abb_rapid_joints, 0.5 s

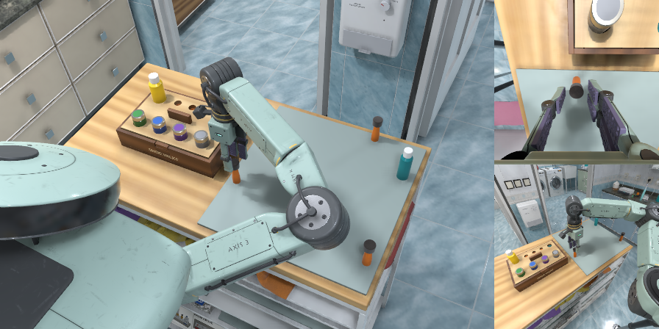R joints 59 108 -72 116 -65 97 -29, 625 26 96, 0 0 -100, 100 2 0, 39. Torso joints 619. Base. Camera -36 -449 997, 55 36 -75, 48 -88 -8
MoveAbsJ [58.9,108.3,-71.7,116.3,-65.3,97.3,-29.0], vmax, fine, tool0;
g_MoveTo 38.6;
Set_torso [618.9];
Set_base [0.0,0.0,0.0];

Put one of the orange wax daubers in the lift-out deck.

MoveAbsJ [59.2,107.3,-73.1,117.7,-66.8,96.1,-28.6], vmax, fine, tool0;
g_MoveTo 38.5;
Set_base [0.1,-0.1,0.0];
